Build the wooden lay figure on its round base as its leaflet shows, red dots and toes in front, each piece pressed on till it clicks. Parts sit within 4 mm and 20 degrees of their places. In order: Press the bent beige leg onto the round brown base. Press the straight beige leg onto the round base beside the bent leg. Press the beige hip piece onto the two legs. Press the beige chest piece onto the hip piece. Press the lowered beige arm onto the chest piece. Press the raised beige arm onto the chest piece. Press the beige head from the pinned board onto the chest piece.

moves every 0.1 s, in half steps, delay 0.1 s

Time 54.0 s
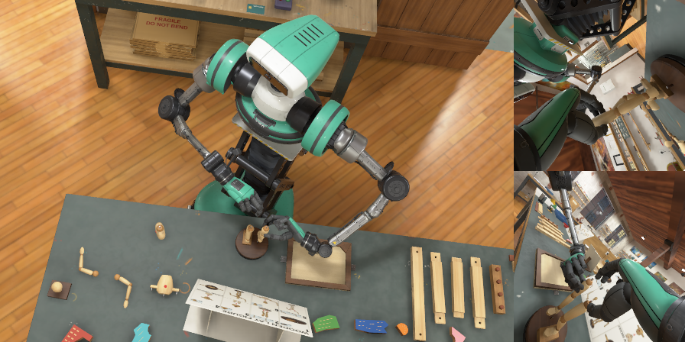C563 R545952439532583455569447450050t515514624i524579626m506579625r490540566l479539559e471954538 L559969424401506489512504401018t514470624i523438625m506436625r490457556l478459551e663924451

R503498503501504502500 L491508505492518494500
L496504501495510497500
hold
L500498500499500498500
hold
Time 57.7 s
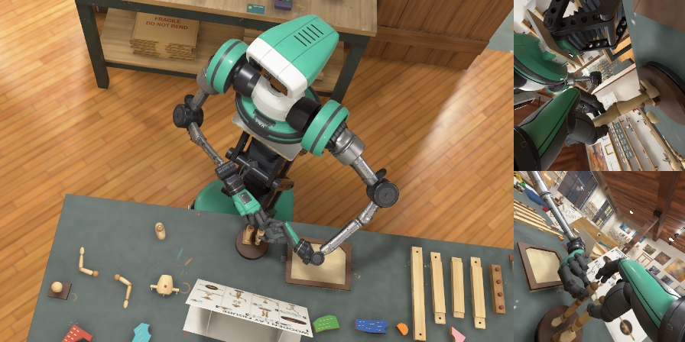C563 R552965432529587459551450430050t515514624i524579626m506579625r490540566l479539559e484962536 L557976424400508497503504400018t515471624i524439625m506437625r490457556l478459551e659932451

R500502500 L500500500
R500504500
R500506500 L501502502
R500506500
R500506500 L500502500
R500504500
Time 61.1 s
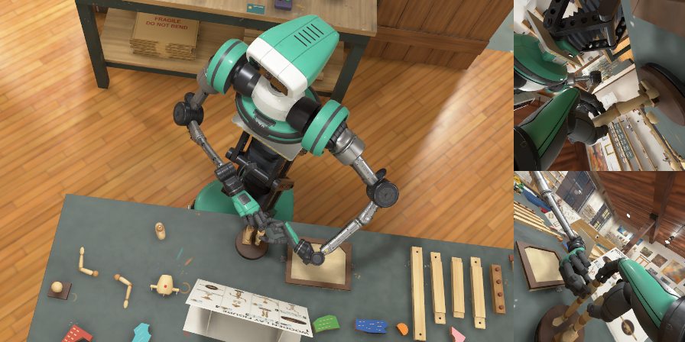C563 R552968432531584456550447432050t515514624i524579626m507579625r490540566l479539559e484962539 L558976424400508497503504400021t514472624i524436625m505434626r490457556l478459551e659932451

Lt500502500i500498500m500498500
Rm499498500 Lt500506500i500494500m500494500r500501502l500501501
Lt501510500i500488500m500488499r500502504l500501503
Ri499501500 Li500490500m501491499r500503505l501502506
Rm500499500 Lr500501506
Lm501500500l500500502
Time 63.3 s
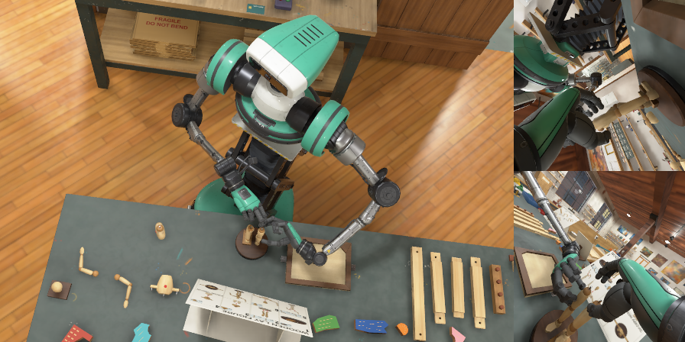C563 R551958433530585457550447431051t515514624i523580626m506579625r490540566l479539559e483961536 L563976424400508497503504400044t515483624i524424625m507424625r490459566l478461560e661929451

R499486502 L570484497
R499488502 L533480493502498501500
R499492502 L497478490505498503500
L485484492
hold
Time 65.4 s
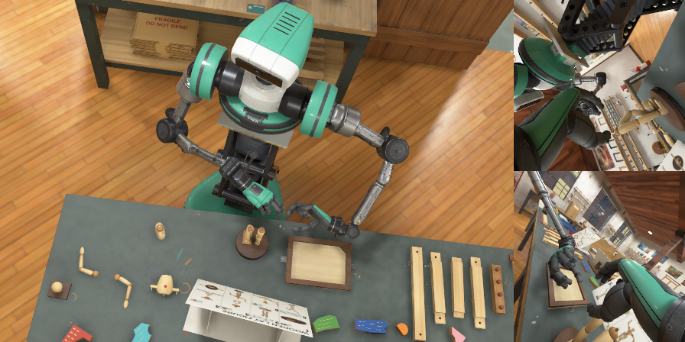C563 R566956442543585469570447452051t515514624i523580626m506579625r490540566l479539559e466961514 L588972438408507462538506408044t515483624i524424625m507424625r490459566l478461560e667921500

B502470584
B502469584
B502470584
B502470583
B502471580
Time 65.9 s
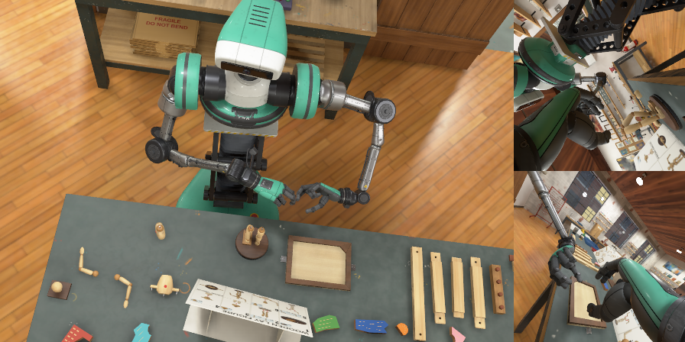C563 R577956454550585484581447475051t515514624i523580626m506579625r490540566l479539559e460961492 L598971457423507436564506424044t515483624i524424625m507424625r490459566l478461560e655921540

B502472576
B501474572
B501476566
B501479559
B501482551
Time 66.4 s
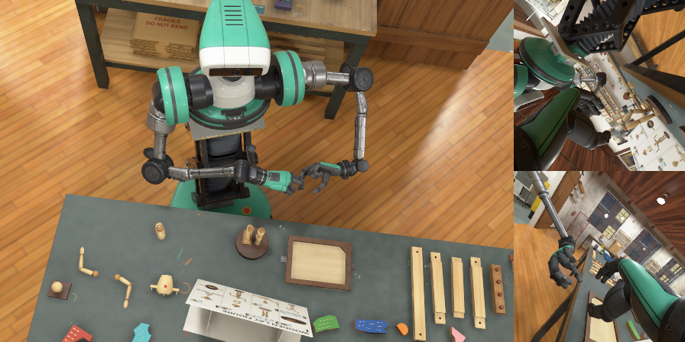C563 R582956466553585497585447497051t515514624i523580626m506579625r490540566l479539559e460961474 L602971475443507418582506443044t515483624i524424625m507424625r490459566l478461560e637921569

B500485543
B500488534
B500491524
B500495514
hold
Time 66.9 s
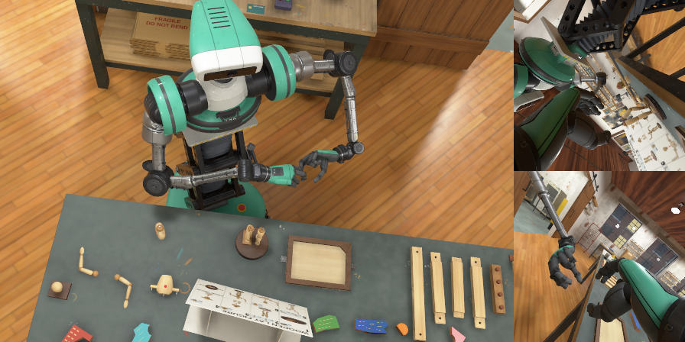C563 R584956473553585504585447508051t515514624i523580626m506579625r490540566l479539559e461961466 L603971484454507412589506454044t515483624i524424625m507424625r490459566l478461560e627921580

hold
hold
hold
hold
R483486482500500506500t500499500i500501500m500502500
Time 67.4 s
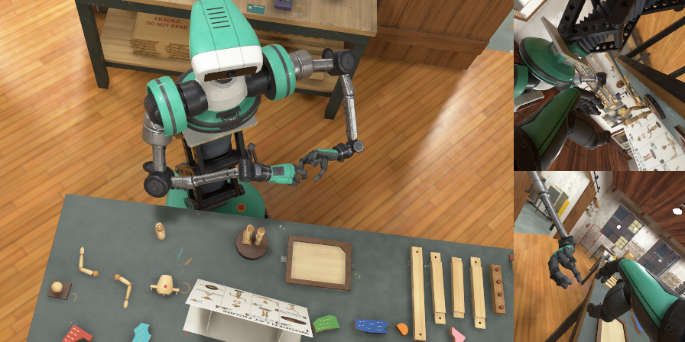C563 R585956473553585504585447508051t515514624i523580626m506579625r490540566l479539559e461961465 L603972484454507412589506454044t515483624i524424625m507424625r490459566l478461560e627921580

R465474462500502515500t500496500i500504500m500505500
R444468449501502520500
R431470445501500520500
R417474448503496518500
R407482455506494513500
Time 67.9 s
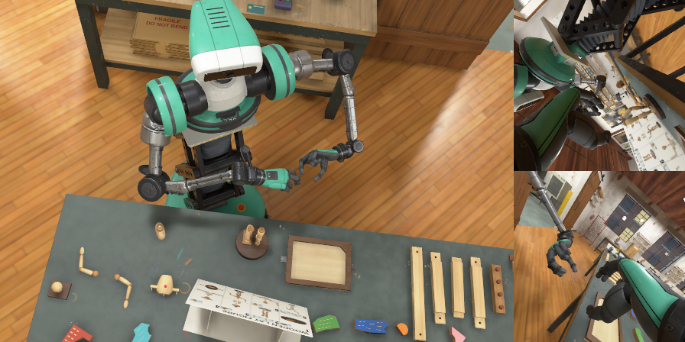C563 R571950462541591504591459508058t515510624i523583626m506584625r490540566l479539559e453953456 L603972484454507412589506454044t515483624i524424625m507424625r490459566l478461560e627921580

R401492463507494510500
R400500470507494509500
R399506474507492504500
R398512476509490502500
R399518480509490502500e405466539
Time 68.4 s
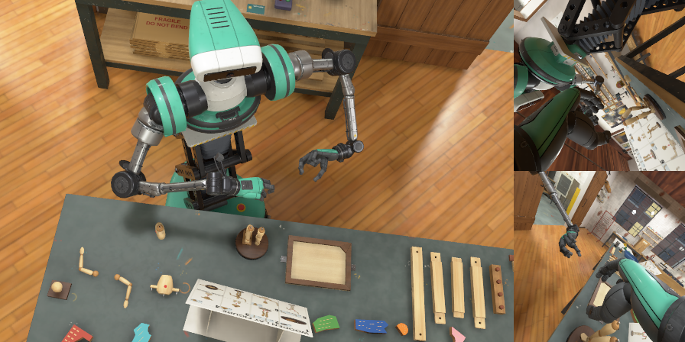C563 R546949454534593512593465511059t515510624i523583626m506584625r490540566l479539559e428944459 L603971484454507412589506454044t515483624i524424625m507424625r490459566l478461560e627921580

R398522483509490502500e411462545
R398526485509490502500
R400530484509492502500
R401534486509492502500
R403536485509490502500
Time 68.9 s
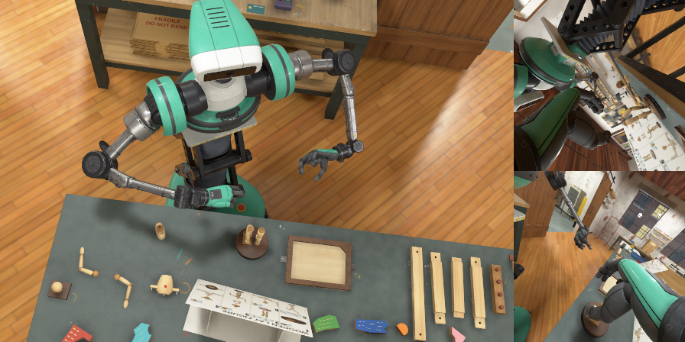C563 R519956450532592521592464515059t515510624i523583626m506584625r490540566l479539559e407932471 L603971484454507412589506454044t515483624i524424625m507424625r490459566l478461560e627921580

R402540484507490502500
R404542483507490502500
R406546483505490505500
R407548480506492507500
R409552478505492509500
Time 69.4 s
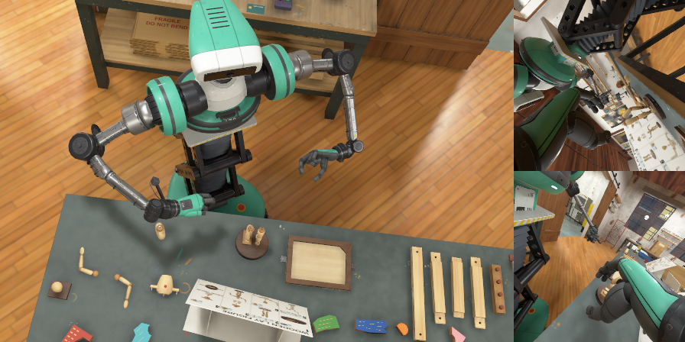C563 R494966446529591529591465521059t515510624i523583626m506584625r490540566l479539559e400929482 L603971484454507412589506454044t515483624i524424625m507424625r490459566l478461560e627921580

R412554475503492512500
R417556469502494514500e496488493
R420560466500494516500e497482482
R425562461500494521500
R434560458496496524500
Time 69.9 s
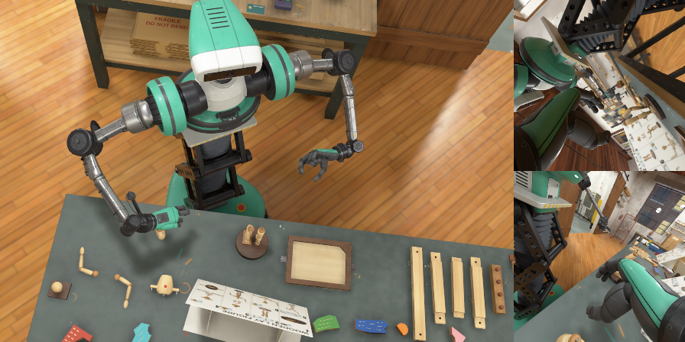C563 R472981438518593532593474525059t515510624i523583626m506584625r490540566l479539559e399927481 L603971484454507412589506454044t515483624i524424625m507424625r490459566l478461560e627921580

R451548464496498522500
R467534472496498516500
R483518484496498509500
hold
hold
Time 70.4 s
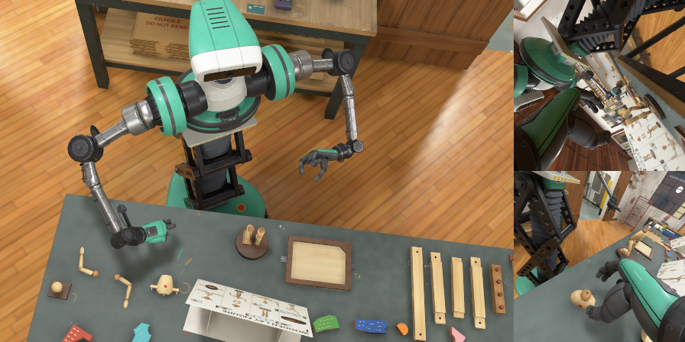C563 R462990431504595530595488528059t515510624i523583626m506584625r490540566l479539559e401926477 L603971484454507412589506454044t515483624i524424625m507424625r490459566l478461560e627921580

hold
hold
R501512504
R500526508500498500500
R499538513
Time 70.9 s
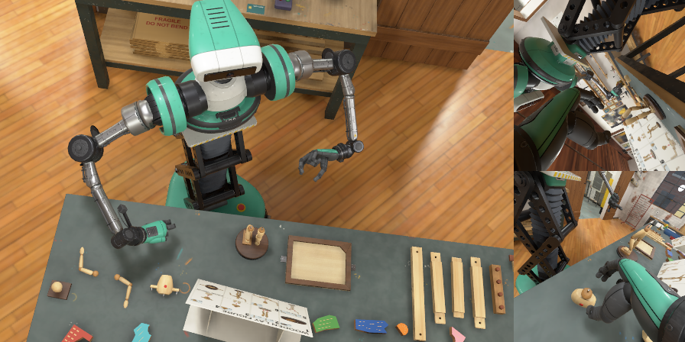C563 R462993432503595530595488528059t515510624i523583626m506584625r490540566l479539559e401927477 L603971484454507412589506454044t515483624i524424625m507424625r490459566l478461560e627921580

R497544513500498500500
R499548513500498500500
R501546510500498500500
R500538506
R499526504
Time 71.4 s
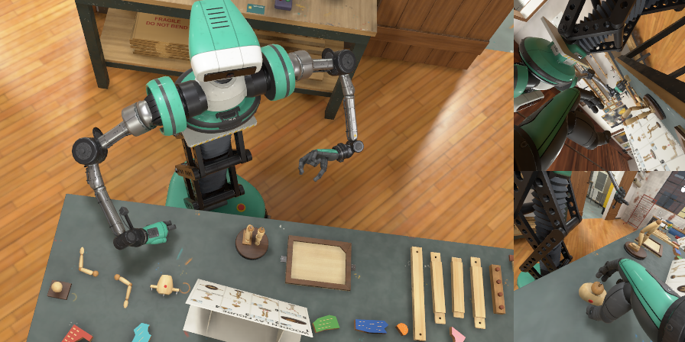C563 R462999435503595530595488530059t515510624i523583626m506584625r490540566l479539559e404933478 L603971484454507412589506454044t515483624i524424625m507424625r490459566l478461560e627921580

R501514502
hold
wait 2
R500498500t500506500i500495500m500495500
hold
R500498500t500506500m500495500
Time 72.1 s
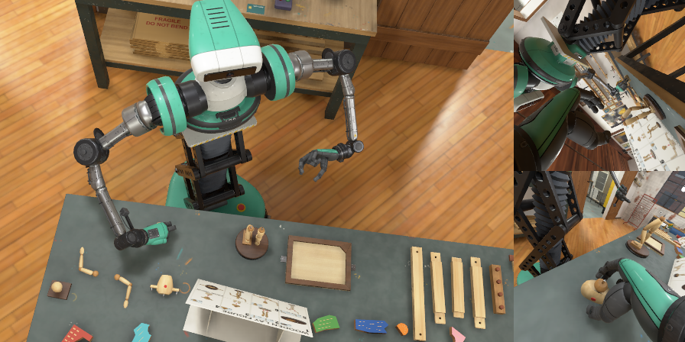C563 R462999435503595530595488530051t515514624i523580626m506580625r490540566l479539559e404934479 L603971484454507412589506454044t515483624i524424625m507424625r490459566l478461560e627921580

Rt500504500i500495500m500495500
Rt500504500i500495500m500495500
Ri500495500m500495500
Rt500503500i500494500m500495500
Rt500503500i500494500m500495500
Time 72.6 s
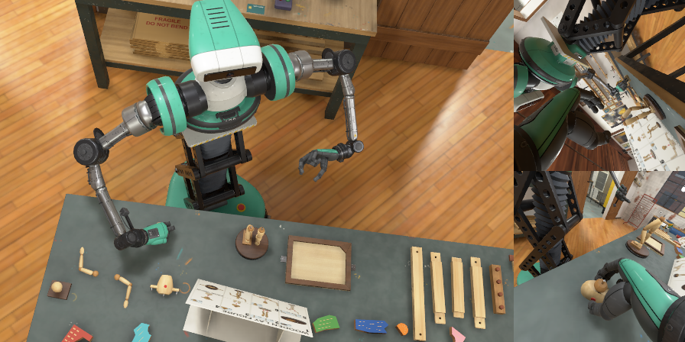C563 R462999435503595530595488530039t515519624i523573626m506573625r490540566l479539559e404934479 L603971484454507412589506454044t515483624i524424625m507424625r490459566l478461560e627921580

Rt500503500i500494500m500495500
Rt500503500i500494500m500495500
Rt500503500i500494500m500495500
Rt500504500i500494499m500495500
Rt500499500i500499499m500498500
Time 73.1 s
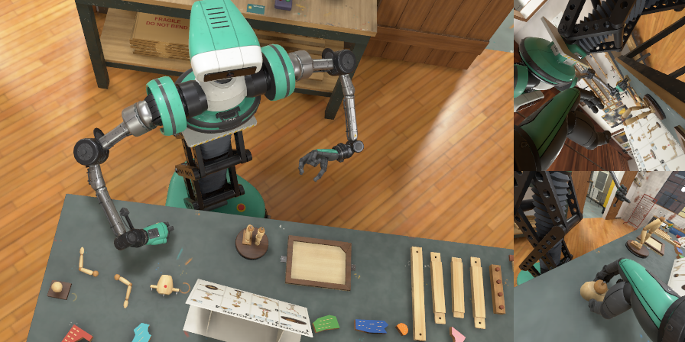C563 R462999435503595530595488530029t515522624i524565626m506566626r490540566l479539559e404934479 L603971484454507412589506454044t515483624i524424625m507424625r490459566l478461560e627921580

Rt501509498i499495498m500497498r500500499l500500499
Rt501519495i499491497m500493496r500500497l500500498
R500498500t502527492i498487496m500489495l500500497
R500492500t502525493r500500497
R500486500i498487496r500500497l501501497
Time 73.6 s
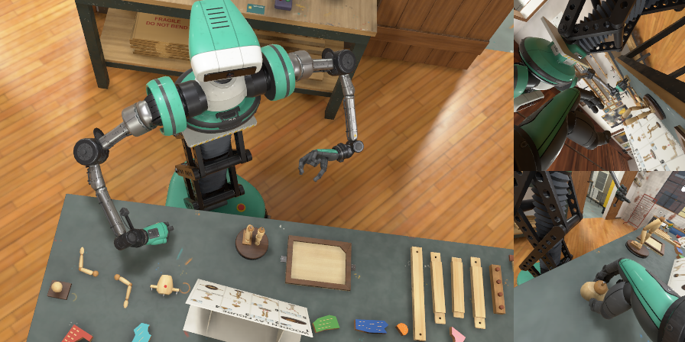C563 R462999435503595530595488530026t515524624i523564625m507565624r490540563l479539557e404934479 L603971484454507412589506454044t515483624i524424625m507424625r490459566l478461560e627921580

R500478500m499489496r500500497
R502472499r500500497l501501498
R500470500t503525492r500500497l500500498
R500472500
R500480500r500501498l500500498
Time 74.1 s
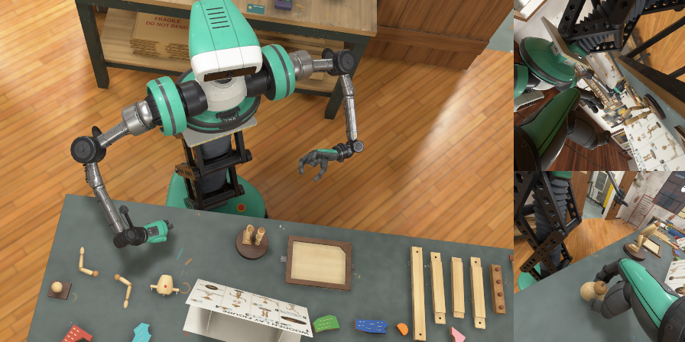C563 R462998435503595530595488530026t515524624i523564625m506565625r491540559l479540553e402930479 L603971484454507412589506454044t515483624i524424625m507424625r490459566l478461560e627921580

hold
hold
R500500500r499501499l500501499
R504498499502502501500 L499498498
R517486493505508503500e502494491 L497496488
R531474485508518506500r500501499l500501499 L492492477
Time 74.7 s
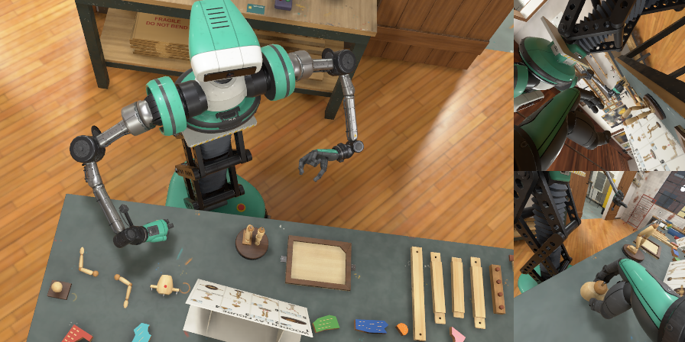C563 R463997434503595531595488528026t515524624i523564625m506565625r490541557l478541551e402929478 L603971483454507412589506454044t515483624i524424625m507424625r490459566l478461560e627921580

R544462479512526507500 L488486466500498500500
R554456477515530508500 L484484459502498499500
R558454478515534510500 L483482455502498501500
R559454480515534510500 L484482457502498501500
R557454482515534510500 L484482457
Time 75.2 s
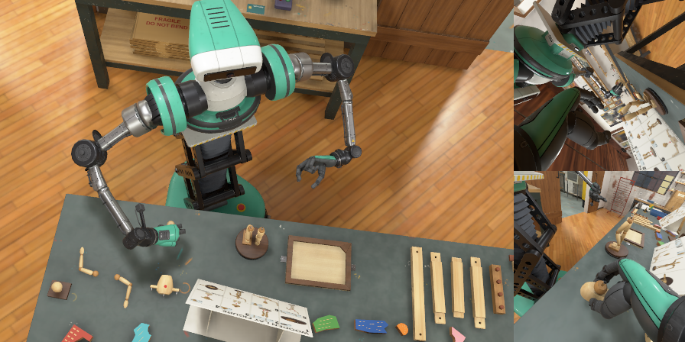C563 R477986429504591542600495500026t515524624i523564625m506565625r490542556l478542551e404929473 L599967473455508411589507456044t515483624i524424625m507424625r490459566l478461560e626927576

R558456484515534510500 L484484457500498500500
R558458486515534510500 L484484457500496500500
R556458486516534512500 L484484459
R555458489516534512500 L484482457502498499500
R556460493515534510500 L484482457
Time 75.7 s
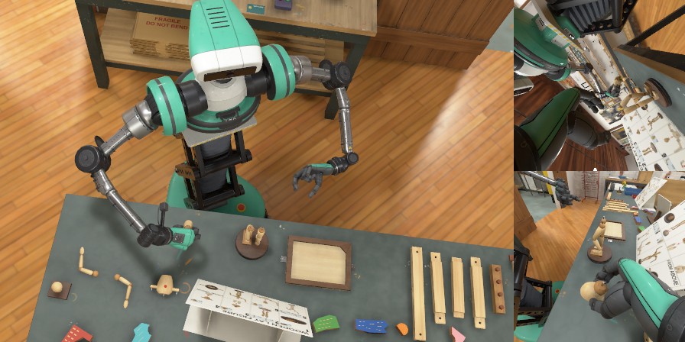C563 R492974426509585552595508470026t515524624i523564625m506565625r490542556l478542551e408930467 L595963461457509410590507458044t515483624i524424625m507424625r490459566l478461560e625932571

R557460497513534511500 L484482457502498501500
R555462497514534513500 L484484457
R556462499514534513500 L484484457500498500500
R557464503514534513500 L484482457500498500500
R555466505514534513500 L484482459502498499500
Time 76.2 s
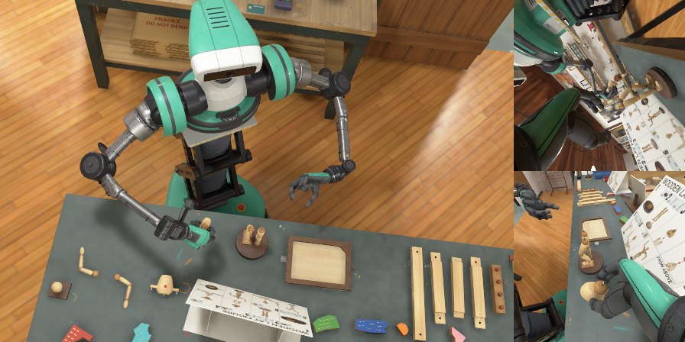C563 R507964426517579559580524445026t515524624i523564625m506565625r490542556l478542551e413932462 L591959449458509410591508459044t515483624i524424625m507424625r490459566l478461560e624937562

R556466507514534513500 L484482459502498499500
R555466510512534513500 L484484457
R556468514510534514500 L484484457500498500500
R556472516510536514500 L484482457502496499500
R557472517510536514500 L484482457
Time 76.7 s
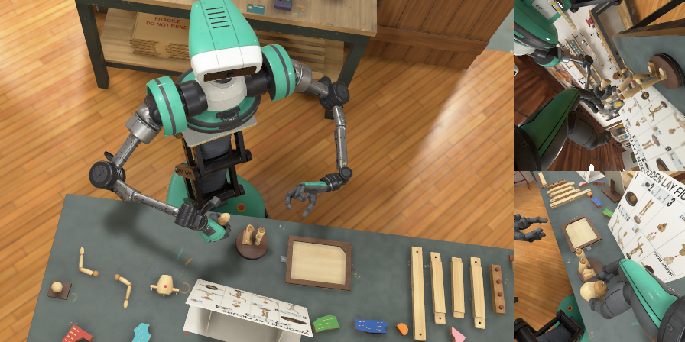C563 R522956428526575560556539427026t515524624i523564625m506565625r490542556l478542551e422934454 L587955438460511409592509461044t515483624i524424625m507424625r490459566l478461560e623940553

R556474522508534514500 L484482457500498500500
R556476522506534515500 L484484457501498502500
R556478524502536516500 L484484459
R554482524500536516500 L484484459502498499500
R553486525494534516500 L484482457502496499500
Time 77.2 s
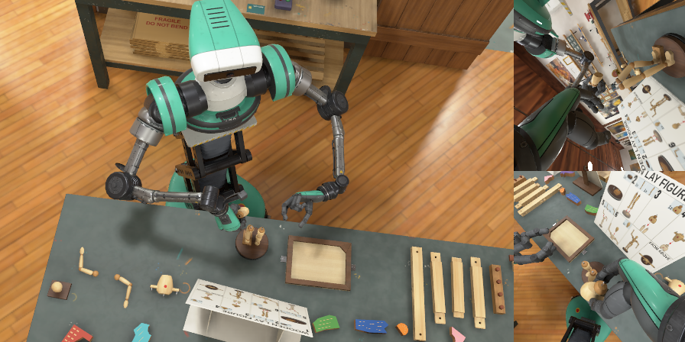C563 R537950434534577554524548416026t515524624i523564625m506565625r490542556l478542551e438936446 L582950426461511408592510462044t515483624i524424625m507424625r490459566l478461560e622942543

R550490522488532516500 L484482457
R546496516481528516500 L484482457
R538502508477524515500 L482484457502498499500
R529506498470520512500 L484482457
R522508490465516510500 L484482459502496499500
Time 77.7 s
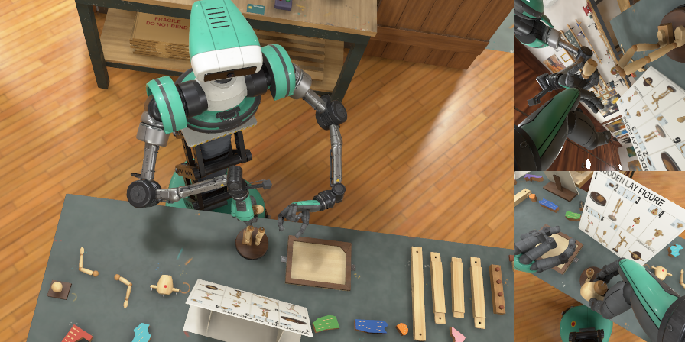C563 R548950436534589530497533406026t515524624i523564625m506565625r490542556l478542551e455935441 L578946415463513408593510464044t515483624i524424625m507424625r490459566l478461560e620942532

R516510481465510508500 L484482457
R510512475463506508500 L484484457
R504514470463504508500 L484482457500498500500
R504514468465504508500 L484482459
R501512473470502504500 L487486468502498499500
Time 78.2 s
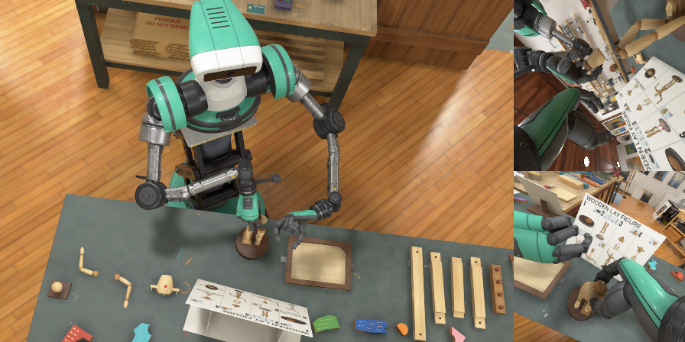C563 R550954428528596497490500401026t515524624i523564625m506565625r490542556l478542551e459933440 L574942403465513407593511466044t515483624i524424625m507424625r490459566l478461560e616940521

R500506479478500502500 L492490477
R499502490488500501500 L497496488500498500500
R499500496 L497498497
hold
hold
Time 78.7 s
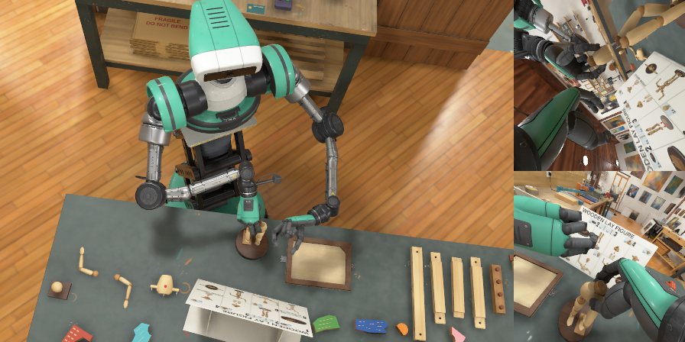C563 R550955424527595487490490401026t515524624i523564625m506565625r490542556l478542551e459932439 L573941400466514407594511467044t515483624i524424625m507424625r490459566l478461560e615940518

hold
hold
L501500502
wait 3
R501502502502502501500
R499506504504506501500
R500510506504508499500
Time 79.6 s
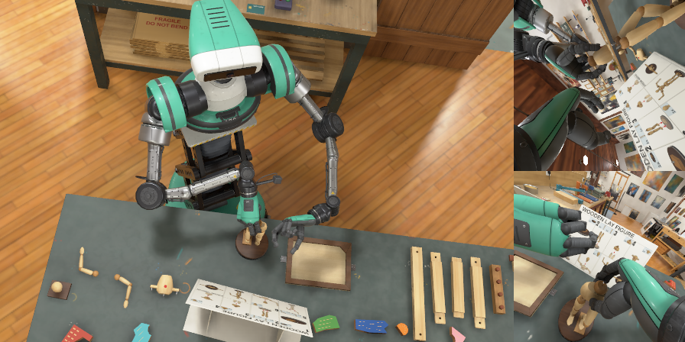C563 R550955425526596488488491401026t515524624i523564625m506565625r490542556l478542551e459933440 L573941400466514407594511467044t515483624i524424625m507424625r490459566l478461560e615940518

R500510506504506499500
R501506504t504525492r500501500
R501502502
hold
hold
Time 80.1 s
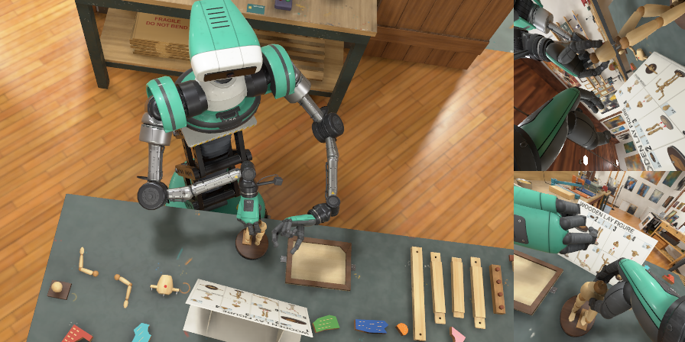C563 R550957426526596489485493401026t516524624i523564625m506565625r490543556l478542551e460934440 L573941400466514407594511467044t515483624i524424625m507424625r490459566l478461560e615940518

hold
R498500501500498500500
R498502501500496500500
R498504501
R501504502
R500504500
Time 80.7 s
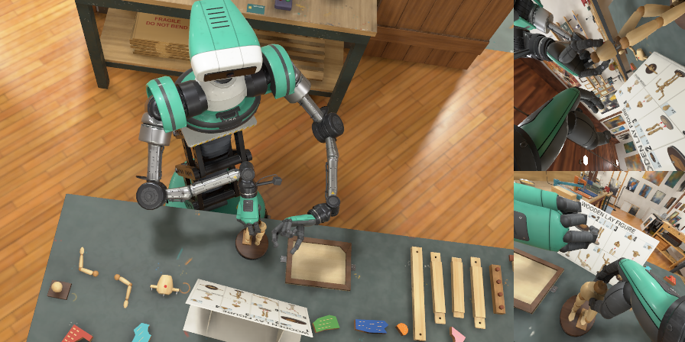C563 R550958426527596490487493401026t516524624i523564625m506565625r490543556l478542551e459934440 L573941400466514407594511467044t515483624i524424625m507424625r490459566l478461560e615940518

R500504500
R500504500e499494496
R500504500
hold
hold
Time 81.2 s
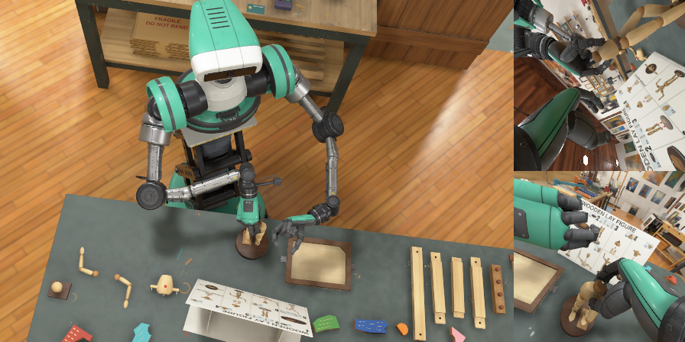C563 R550959426527596490487493401026t516524624i523564625m506565625r490543556l478542551e459933440 L573941400466514407594511467044t515483624i524424625m507424625r490459566l478461560e615940518

hold
R498504501499500498500
R498506501
R498506501499500498500t502525492i499488496m499490496
R499504502499500498500
R501504502
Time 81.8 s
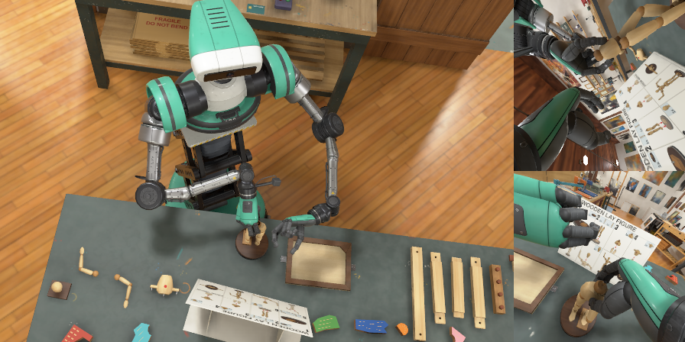C563 R550960426528595489487493401026t516524624i524564625m506565625r490543556l478542551e458934440 L573941400466514407594511467044t515483624i524424625m507424625r490459566l478461560e615940518

R500504500
R500506500
R498506501
R500506500
R500508500 L500500500
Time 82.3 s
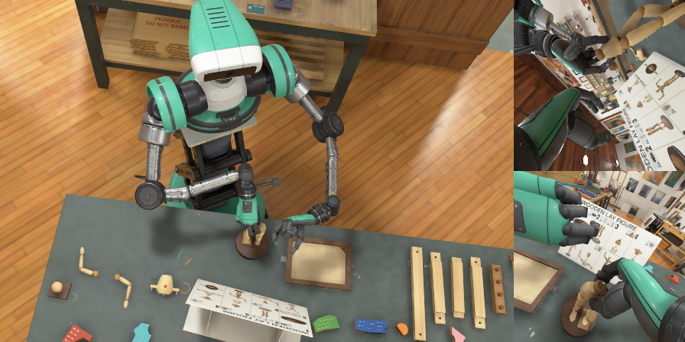C563 R550961426528595489487492401025t516524624i524564625m506565624r490543556l478542551e458934441 L573941401466514407594511467044t515483624i524424625m507424625r490459566l478461560e615940518

R500510500
R500512500
R500514500
R500516500
R500516500
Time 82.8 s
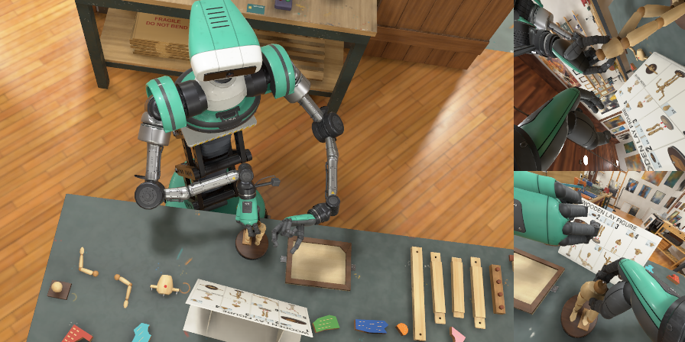C563 R550961426529595488487492401025t516524624i524564625m506565624r490543556l478542551e457935441 L573941401466513407594511467044t515483624i524424625m507424625r490459566l478461560e615940518

R500518500
hold
R501500498500500500500
R499500498
hold
Rt501525492m500490497
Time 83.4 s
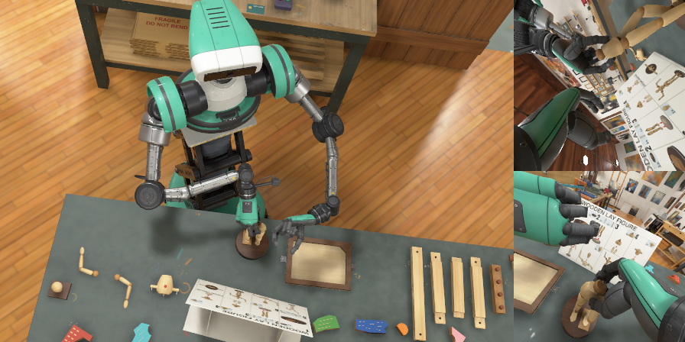C563 R550961426529595488487492401026t516524624i524564625m505565624r490543556l478542551e457935441 L573941400466514407594511467044t515483624i524424625m507424625r490459566l478461560e615940518

hold
hold
R500500500
hold
hold
hold
